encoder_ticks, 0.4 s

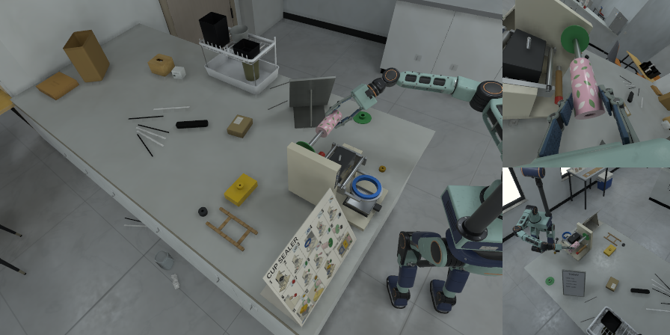R joints 2 85 89 77 -33 49 64, 407 569 276, -39 79 -46, 37 60 71, 57. Torso joints 371. Base. Camera -626 700 1243, 60 17 -78, 12 -99 -11
2075,3019,3057,2921,1671,2604,2775,57,371,0,0,2048

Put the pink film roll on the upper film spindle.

2043,2994,3036,2997,1655,2507,2843,42,371,0,0,2048
